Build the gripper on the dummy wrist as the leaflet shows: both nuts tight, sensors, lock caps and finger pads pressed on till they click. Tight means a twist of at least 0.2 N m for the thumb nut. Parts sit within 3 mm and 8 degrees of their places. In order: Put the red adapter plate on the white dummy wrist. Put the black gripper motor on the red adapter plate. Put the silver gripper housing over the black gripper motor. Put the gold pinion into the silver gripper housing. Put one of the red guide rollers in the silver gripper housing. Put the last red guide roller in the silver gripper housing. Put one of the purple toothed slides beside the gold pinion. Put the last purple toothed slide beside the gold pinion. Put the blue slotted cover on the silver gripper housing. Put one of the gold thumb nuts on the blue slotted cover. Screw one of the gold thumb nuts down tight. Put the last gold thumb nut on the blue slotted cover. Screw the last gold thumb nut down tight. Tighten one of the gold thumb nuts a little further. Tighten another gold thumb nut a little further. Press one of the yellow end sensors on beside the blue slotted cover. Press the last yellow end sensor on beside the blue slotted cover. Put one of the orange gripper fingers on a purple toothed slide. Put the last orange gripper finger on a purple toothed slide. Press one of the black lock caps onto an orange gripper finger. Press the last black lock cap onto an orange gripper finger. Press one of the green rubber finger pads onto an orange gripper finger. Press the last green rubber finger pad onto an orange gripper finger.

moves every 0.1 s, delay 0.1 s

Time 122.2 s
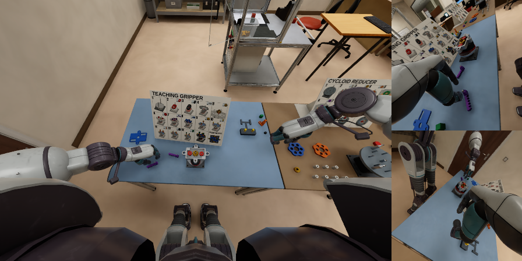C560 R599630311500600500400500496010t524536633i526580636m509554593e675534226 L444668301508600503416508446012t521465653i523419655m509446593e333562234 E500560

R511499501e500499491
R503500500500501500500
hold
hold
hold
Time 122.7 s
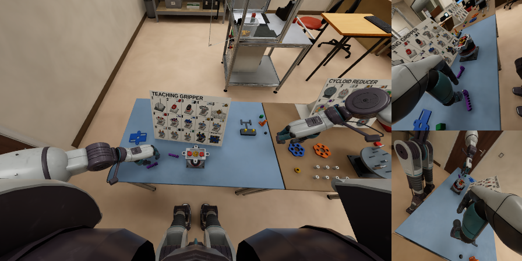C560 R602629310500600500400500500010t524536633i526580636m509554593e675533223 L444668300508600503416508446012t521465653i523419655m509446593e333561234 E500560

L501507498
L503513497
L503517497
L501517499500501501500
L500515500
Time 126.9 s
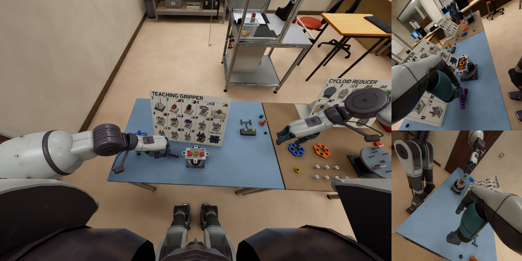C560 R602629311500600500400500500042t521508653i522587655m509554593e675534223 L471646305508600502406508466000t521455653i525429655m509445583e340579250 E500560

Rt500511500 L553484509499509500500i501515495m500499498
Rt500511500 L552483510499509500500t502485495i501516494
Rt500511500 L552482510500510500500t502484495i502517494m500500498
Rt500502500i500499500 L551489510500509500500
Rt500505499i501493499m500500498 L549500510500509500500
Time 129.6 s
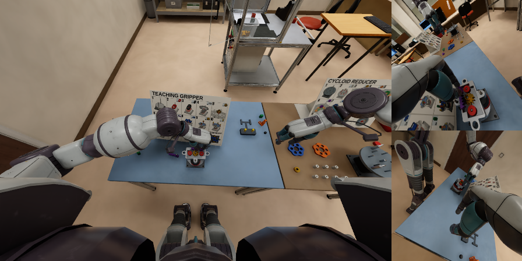C560 R602630311500600500400500500021t522529654i522586655m509554593e675534224 L509653312507600500401507492000t522455653i525429655m509444579e372611279 E500560

L500504500
L500504500
L501504500
L501504500
L501504500
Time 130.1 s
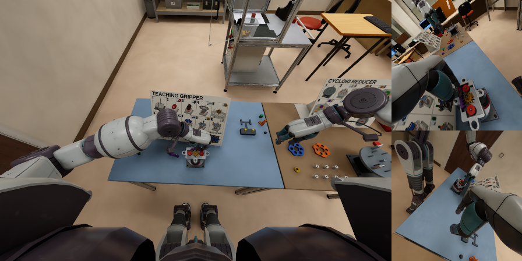C560 R602630311500600500400500500021t522529654i522586655m509554593e675534224 L509655312507600500401507492000t522455653i525429655m509444579e373612278 E500560

L500503500
L500502500
L500502500
hold
L500501499
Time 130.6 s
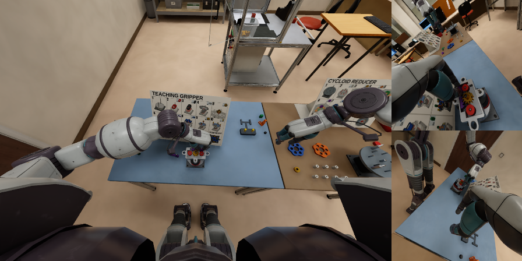C560 R602630311500600500400500500021t522529654i522586655m509554593e675534224 L509657312507600500401507492000t522455653i525429655m509444579e373612278 E500560

hold
L500501500
hold
L500500500
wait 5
Lt503486496i502515495
Lt502494498i501507498
Lt500501500i500499500
L500500500
Li500499500
Lt500501500
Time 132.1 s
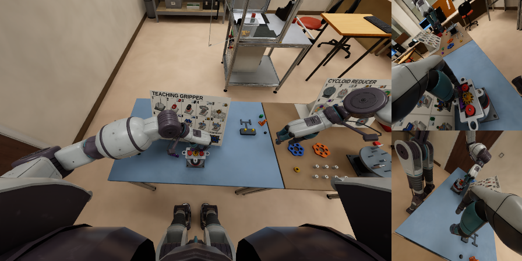C560 R602630311500600500400500500021t522529654i522586655m509554593e675534224 L509657312507600500401507492001t522457653i525427655m509444579e373612278 E500560

Lt500502500i500499500
Lt500506500i499494500m500501502
Lt500508500i499492499m500499505
Lt500505500i499494499m500500506
Lt500501500i499498500m500501509
hold
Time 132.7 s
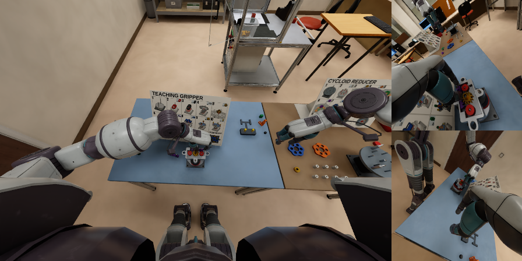C560 R602630311500600500400500500021t522529654i522586655m509554593e675534224 L509657312507600500401507492012t521464653i523420655m509444586e373612278 E500560

Lm500500503
Lm499500503
L500499500
L500497500m500501503
L500495500
L500489500
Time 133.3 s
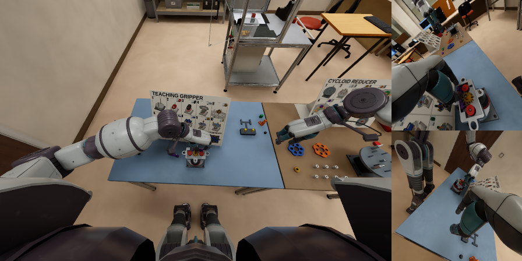C560 R602630311500600500400500500021t522529654i522586655m509554593e675534224 L509655312507600500401507492010t522463653i523420655m509446592e373612278 E500560

L500483500
L492480500
L481482501
L468488501499495500500
L459494500499489499500
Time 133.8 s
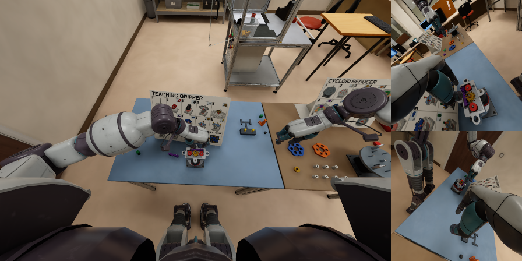C561 R602630311500600500400500500021t522529654i522586655m509554593e675534223 L500647312507600500401507487010t522463653i523421655m509446592e366606277 E500560

L450500499500484499500
L445502499500483499500
L445504500500482499500
L447506502500481500500
L458508502500481500500
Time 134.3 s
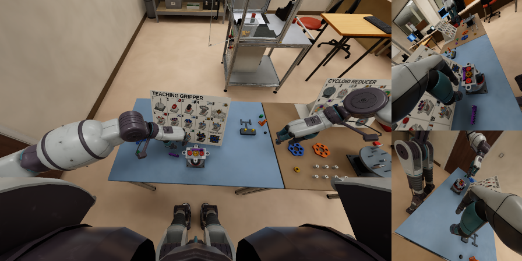C560 R602630311500600500400500500021t522529654i522586655m509554593e675534224 L476648312508600501409508460010t522463653i523421655m509446592e345588254 E500560

L470509504501481500500
L484511504501480500500
L495512504500480500500
L502513504500480500500
L505512504501480501500
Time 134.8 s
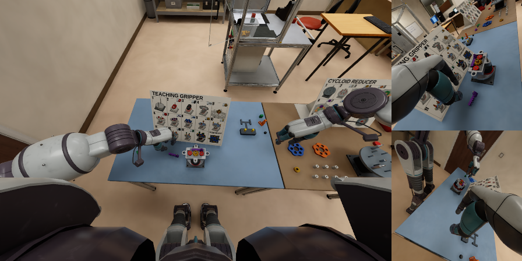C560 R602630311500600500400500500021t522529654i522586655m509554593e675534224 L468653314508600504428508431010t522463653i523421655m509446592e343589243 E500560

L506513502501479501500
L507513500501479500500
L507514498501480500500e522537483
L506515496501480501500e524537483
L506516495501480501500
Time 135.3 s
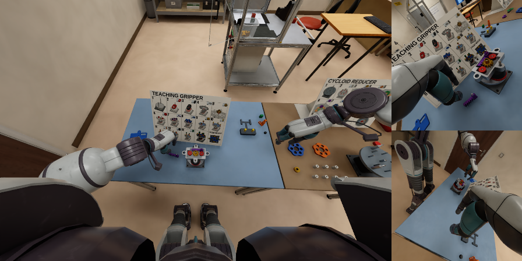C560 R602630311500600500400500500021t522529654i522586655m509554593e675534224 L470661314506600507460509409010t522463653i523421655m509446592e353606234 E500560

L506516494500480501500
L506515493500479501500
L505515493501480501500
L504512494501485501500
hold
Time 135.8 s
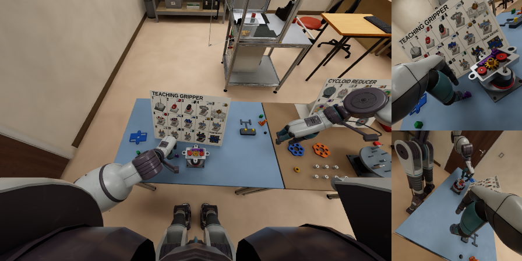C560 R602630311500600500400500500021t522529654i522586655m509554593e675534224 L472668311503600509488509401010t522463653i523421655m509446592e366623223 E500560

hold
hold
hold
L505507499500501500500
L508513498
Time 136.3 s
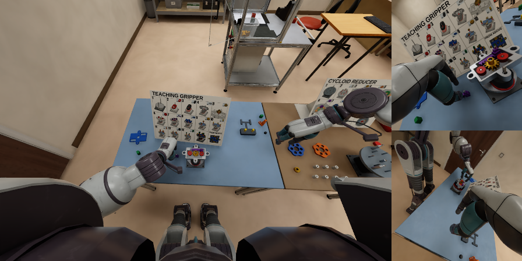C561 R602630311500600500400500500021t522529654i522586655m509554593e675534223 L473669311502600509489509401010t522463653i523421655m509446592e368624222 E500560

L506518498500502500500
L503519500
L500517500500502500500
L500513500
L500507500e498498501
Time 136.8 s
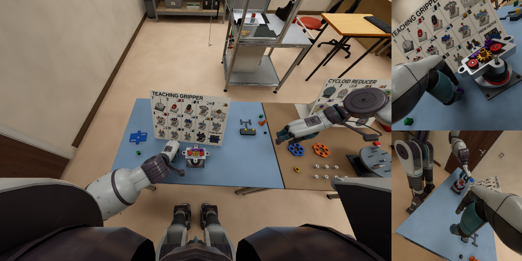C560 R602630311500600500400500500021t522529654i522586655m509554593e675534223 L475678311503600509486509401010t522463653i523421655m509446592e370625221 E500560

hold
hold
hold
Lt500499500i500502500
Lt500496500i501506500
hold
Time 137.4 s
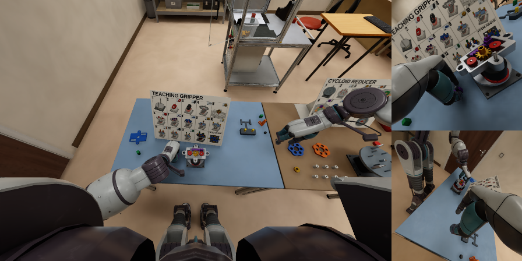C560 R602630311500600500400500500021t522529654i522586655m509554593e675534224 L475678311503600509486509401007t522462653i523423655m509446592e369625221 E500560

Lt500496500i501506500
Lt500497500i501506500
Lt500497500i501506500
Lt500496500i501506500
Lt500498499i500504498
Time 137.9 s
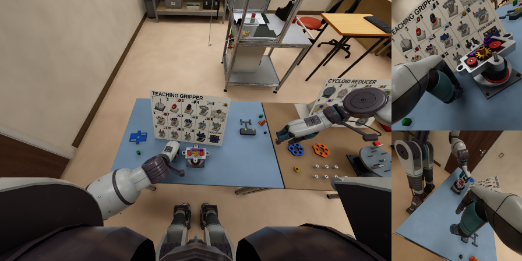C560 R602630311500600500400500500021t522529654i522586655m509554593e675534224 L475678311503600509486509401000t522458653i525430656m509446592e369625221 E500560

Lt500492497i501510496m500500497
Lt501485495i502515494m500501496
Lt502484495
Lt502484495i503514495m500500496
Lt502487496i502512496m500500496
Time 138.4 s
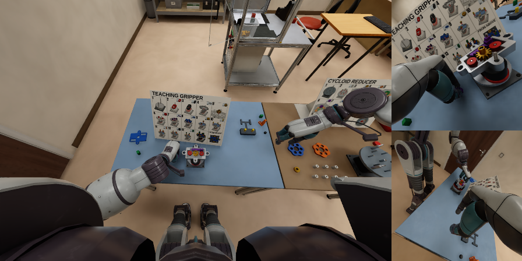C560 R602630311500600500400500500021t522529654i522586655m509554593e675534224 L475678311503600509486509401000t521456653i525432655m509446588e369625221 E500560

Lt501492498i501508497m500500496
Lt501496499i500504498m500500497
hold
Li501505499m500499501
hold
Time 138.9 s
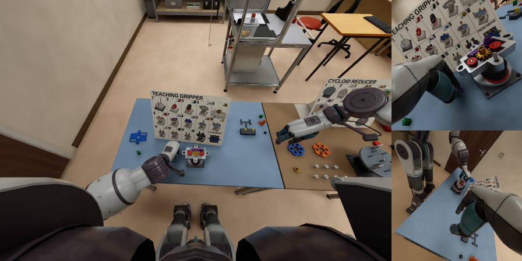C560 R602630311500600500400500500021t522529654i522586655m509554593e675534224 L475678311503600509486509401000t521457653i525431655m509446584e369625221 E500560

Lm500500502
L500499500
L500496500m500500501
L500484500
L500472500500501500500t502494499i501506498
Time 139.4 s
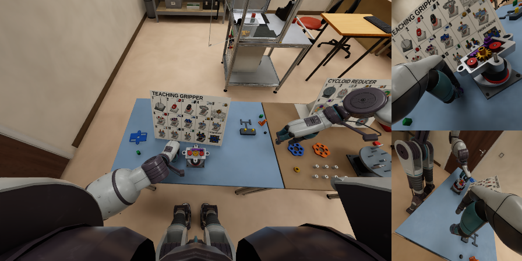C560 R602630311500600500400500500021t522529654i522586655m509554593e675534224 L475675310503600509486509401000t521457653i525432655m509446586e369625222 E500560

L500470500500506500500t502493499i501507498
L500476500500512500500t502492498i501508497m500500499
L499483501500517500500t501491497i501509497m500500498
L499487501500519500500t501489497i501510497e472469523
L499489500500520500500i502511497m500500498
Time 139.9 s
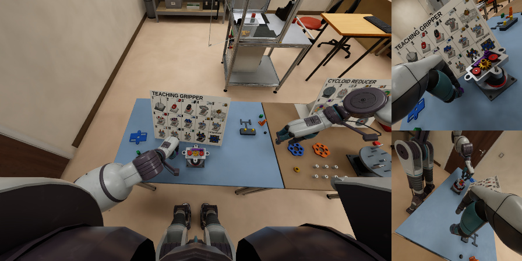C560 R602630311500600500400500500021t522529654i522586655m509554593e675534224 L475664311504600508465509407000t522456653i525432655m509446584e360616230 E500560

L500489500500520499500t502488497i502512496m500499498
L500489500499520499500t502487496i502513495m500499498
L500489500499520499500t502486496i502514495m500499498
L500489501499520499500
L499490501499520499500t503484495i503515494m500500498
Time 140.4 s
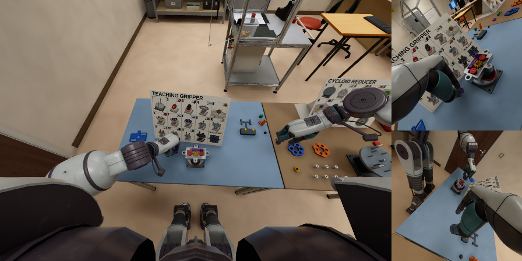C560 R602630311500600500400500500021t522529654i522586655m509554593e675534224 L475658311507600506435509424000t521455653i525432655m509444582e349601240 E500560

L500489501500520499500
L500489500500520499500
L500489500499520500500i502516494m500500498
L500489500499520500500
L500489501499521500500
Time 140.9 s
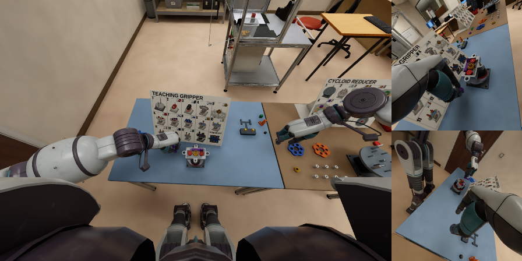C560 R602630311500600500400500500021t522529654i522586655m509554593e675534224 L475652310508600504413509451000t522455653i525433655m509444579e344588250 E500560

L501490501499521499500
L502490500499520499500
L502490500499520500500
L503489499499520500500
L503489499499520500500
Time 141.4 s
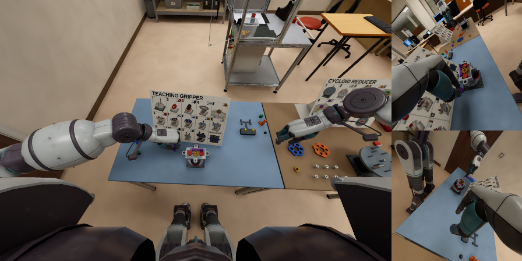C560 R602630311500600500400500500021t522529654i522586655m509554593e675534224 L476647310509600501402509484000t522455653i525433655m509444579e344583259 E500560

L504490499499520500500
L506491499499520500500
L506492498499520500500
L507492498499520500500
L508493498499520500500
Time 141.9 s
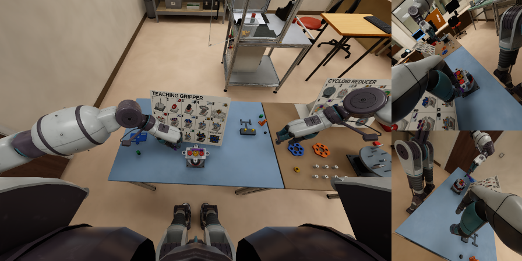C560 R602630311500600500400500500021t522529654i522586655m509554593e675534224 L478642309510600497402510519000t522455653i525433655m509444579e349585269 E500560

L509494497499520500500
L510496497499520501500
L510497497499519501500
L511498496500520501500
L510499497500520500500
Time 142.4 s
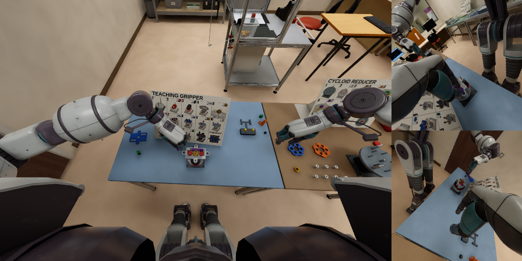C560 R602630311500600500400500500021t522529654i522586655m509554593e675534224 L483640307508599494415510551000t522455653i525433655m509444579e358590281 E500560

L511499496499520500500
L511500496499519501500
L511501496500519501500
L510502497500520501500
L510502497500520501500e525505526
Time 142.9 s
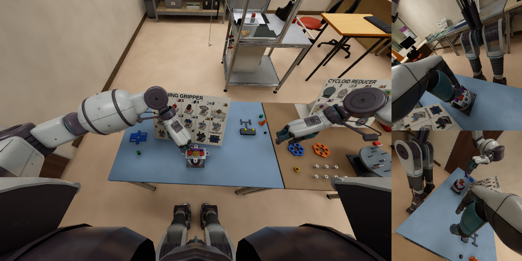C560 R602630311500600500400500500021t522529654i522586655m509554593e675534224 L487640305506599491435510575000t522455653i525433655m509444579e370595293 E500560

L511503496500520501500e526504525
L510504496500519500500e526505522
L510505496499519500500e526506520
L508507497499519501500
L507507498500520501500
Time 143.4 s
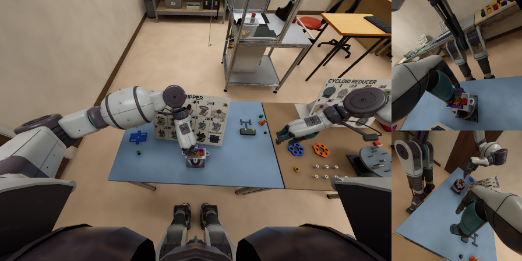C560 R602630311500600500400500500021t522529654i522586655m509554593e675534224 L492642303503599489464511593000t522455653i525433655m509444579e383597304 E500560

L506509498500520501500
L505511498500518501500
L503516499500512500500
L501519499
L500514499
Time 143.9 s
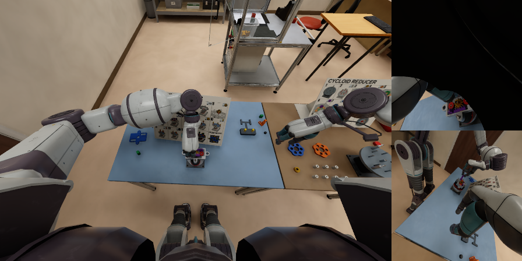C561 R602630311500600500400500500021t522529654i522586655m509554593e675534223 L494650302499599489492511599000t522455653i525433655m509444579e391600309 E500560

hold
hold
L500500500
hold
hold
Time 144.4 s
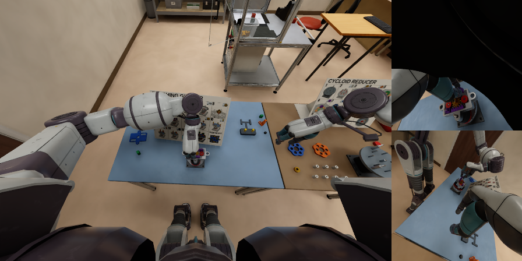C560 R602630311500600500400500500021t522529654i522586655m509554593e675534224 L494651302499599489492511599000t522455653i525433655m509444579e392601308 E500560

hold
L499500501500500498500
L497502502500499493500
L497504502499499491500
L498505501
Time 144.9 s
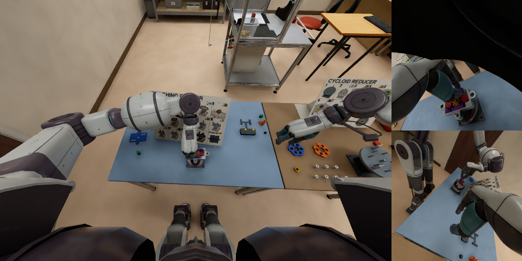C560 R602630311500600500400500500021t522529654i522586655m509554593e675534224 L494652303508599488492513599000t522455653i525433655m509444579e388601305 E500560

L499503500
L500503500
hold
L501502500
L500502500
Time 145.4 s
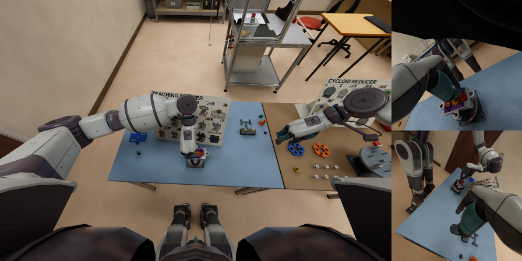C560 R602630311500600500400500500021t522529654i522586655m509554593e675534223 L494653303508599488492512599000t522455653i525433655m509444579e388602305 E500560

L500504500
L500504500t504484494i503515494
L500504500
L500504500
L500504500
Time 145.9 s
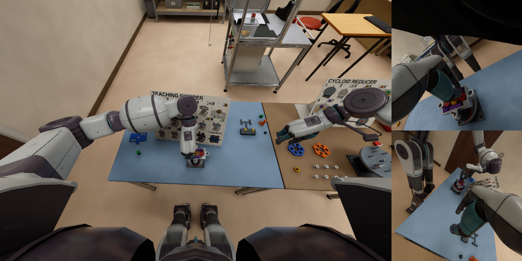C560 R602630311500600500400500500021t522529654i522586655m509554593e675534224 L494656303508599488492513599000t522455653i526432655m509444579e388603304 E500560

L500504500
hold
L500502500
hold
L500501500
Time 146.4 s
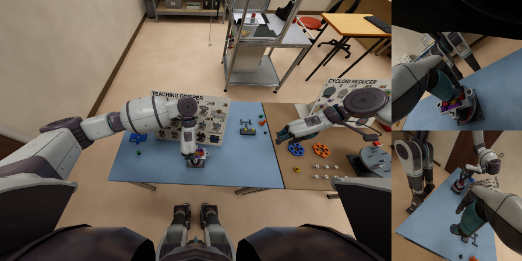C560 R602630311500600500400500500021t522529654i522586655m509554593e675534224 L494657303508599488492513599000t522455653i526432655m509444579e388603304 E500560

hold
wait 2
Lt502492498i501508498
Lt501500500i500501500
Lt500501500i500500499
Lt500501500i500500499
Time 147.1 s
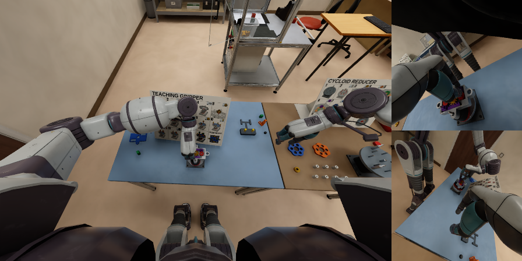C560 R602630311500600500400500500021t522529654i522586655m509554593e675534224 L494657303508599488492512599000t522456653i525431656m509444579e388603304 E500560

Lt500501500i500500499
Lt500501500i500499500
Lt500506500i499495500m500500501
Lt500511500i498489499m500501506
Lt500515500i498488499m500502509
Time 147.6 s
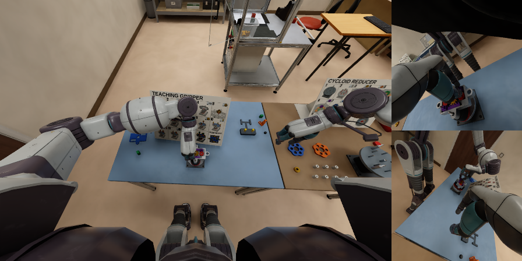C560 R602630311500600500400500500021t522529654i522586655m509554593e675534224 L494657303508599488492512599002t522458652i525427655m509445579e388603304 E500560

Lt499514501i498493500m500501509
Lt499511501i499498501m500500506
Lt499508501m500499505
Li500501500
Lt500502501m500500503
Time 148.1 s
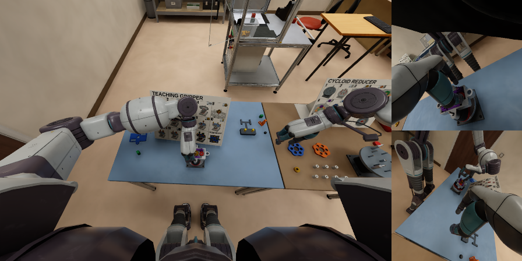C560 R602630311500600500400500500021t522529654i522586655m509554593e675534224 L494656303508599488492512599019t521471653i523418655m509446591e388603304 E500560

Lt500501501
Lt500500501
Lt500499501
hold
Lt500499500
hold
Lt500498500
hold
L500499499
L500496499t499498500
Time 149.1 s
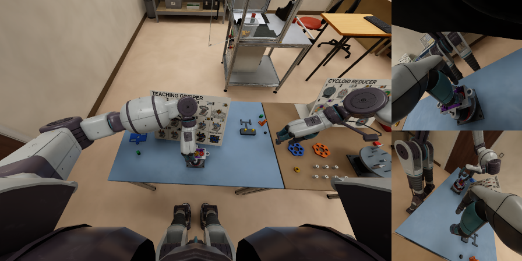C560 R602630311500600500400500500021t522529654i522586655m509554593e675534223 L494656303508599488492512599016t521469654i523419655m509446593e388603304 E500560

L500491500t499497499
L500484500t500498499
L500481500
L500482500t500499500
L499487500t500499500
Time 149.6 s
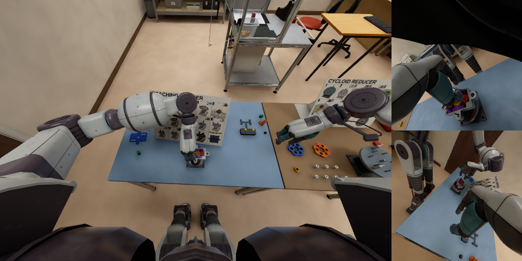C560 R602630311500600500400500500021t522529654i522586655m509554593e675534224 L494648303508599488492512599014t521466653i523419655m509446593e388601305 E500560

hold
hold
hold
Lt500501501i500497501
Lt500511502i499486502
Lt500528503i498469502
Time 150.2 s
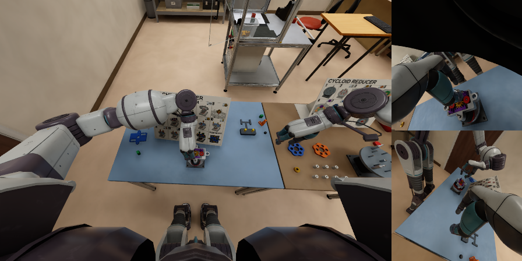C560 R602630311500600500400500500021t522529654i522586655m509554593e675534224 L494647303508599488492512599018t521468654i523414656m509446593e387600306 E500560

Lt501536500i499464499
Lt501535496i500467495
Lt500523496
hold
Lt500505499
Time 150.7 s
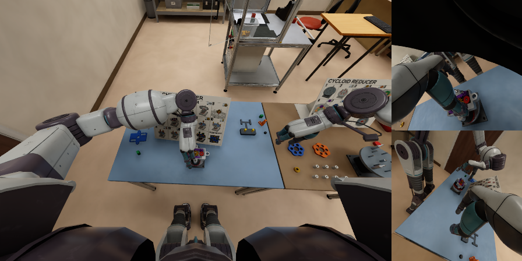C560 R602630311500600500400500500021t522529654i522586655m509554593e675534223 L494647303508599488492512599084t521513652i522371653m509446593e387600306 E500560

hold
hold
L495489503500499500500t500497501i500510502e493491502
L487481506501497500500t500494501i500513502
L472486514502495501500t500491501i500515501
L459500518501493501500t500490500i500512500
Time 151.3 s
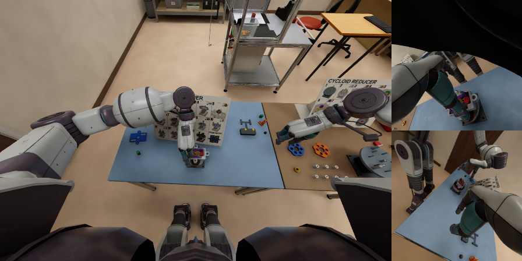C561 R602630311500600500400500500021t522529654i522586655m509554593e675534223 L488643306508599490488511599073t522508653i522384655m509446593e381596305 E500560

L451509523501493501500t500489500i500510500
L450513523501493502500t500489500i500510497
L451514524502493502500t500489500i500506499
L452514523502493502500t500490499i500505494e472483478
L452514523502493502500t500490494i500503494e474483480
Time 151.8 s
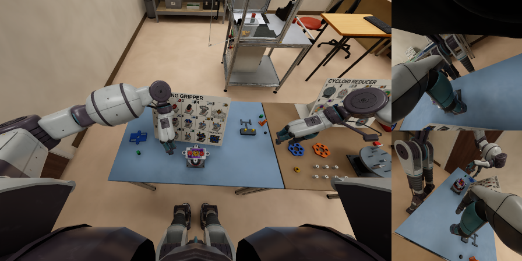C560 R602630311500600500400500500021t522529654i522586655m509554593e675534223 L466648316507599493477509597051t522492653i522397653m509446593e365588292 E500560

L452513523502493502500t500495497
L452515523501493502500t500497495i499500500
L452513524502493502500t500499504i500503501m500500499
L452513524502493502500t500501502i500501500m499500500
L452514523502493502500t500499497i500500499
